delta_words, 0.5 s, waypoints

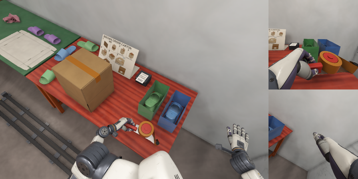R 566 875 279, 16 95 27, 51 -31 80, 28, tips 55 104 74, 27 143 97, 4 150 106, -18 145 97, -40 123 85. L 22 1044 429, 74 67 -5, -35 32 -88, 16, tips 15 -29 125, 19 -60 126, 4 -59 125, -12 -58 120, -27 -59 108. Base. Camera 1200, 3 81 59, 100 -3 0

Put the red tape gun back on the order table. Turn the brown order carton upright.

R left 1 away 1 tipaway 0m500503496r500500500 L right 16 down 48 near 24 tipnear 9 ccw 5 tipright 2 close 15t501468487i500518493m501505498r501506497l500500500 B500500500
